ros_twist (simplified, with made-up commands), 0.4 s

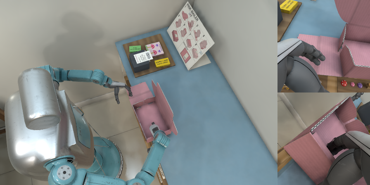R 507 -112 23, 22 -8 -97, -9 99 -10, 82, tips 15 -1 124, 21 96 125, 4 95 125. L 391 162 73, 7 -73 -68, -89 -36 29, 85, tips 15 3 124, 21 -97 125, 4 -97 125. Base. Camera 329 -442 1354, 11 43 -90, 94 -33 -4

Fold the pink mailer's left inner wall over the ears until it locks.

right_twist: {linear: {x: 0.000, y: 0.000, z: 0.000}, angular: {x: 0.00, y: 0.00, z: 0.00}}
right_gripper: {position: 0.083}
right_thumb: {thumb_x: 0.000, thumb_y: 0.000, thumb_z: 0.000}
right_index: {index_x: 0.000, index_y: -0.004, index_z: 0.000}
right_middle: {middle_x: 0.000, middle_y: 0.000, middle_z: 0.000}
left_twist: {linear: {x: -0.038, y: 0.065, z: -0.015}, angular: {x: 0.72, y: -0.44, z: -0.49}}
left_gripper: {position: 0.086}
left_thumb: {thumb_x: 0.000, thumb_y: 0.000, thumb_z: 0.000}
left_index: {index_x: 0.000, index_y: 0.000, index_z: 0.000}
left_middle: {middle_x: 0.000, middle_y: 0.000, middle_z: 0.000}
cmd_vel: {linear: {x: 0.000, y: 0.000}, angular: {z: 0.000}}
